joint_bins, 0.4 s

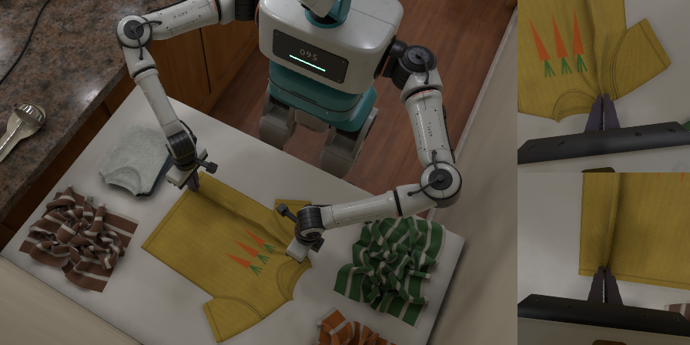R joints 95 38 -118 98 -89 64 -27, 462 -195 815, 0 0 -100, 100 -7 0, 4. L joints 88 36 -109 91 -92 70 -38, 487 188 814, 0 0 -100, -100 6 0, 5. Torso joints 367. Base. Camera 877 272 2121, -38 -22 -90, -49 87 0

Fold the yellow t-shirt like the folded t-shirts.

133 130 130 132 130 132 128 0 132 129 130 131 129 133 129 0 128 128 128 128
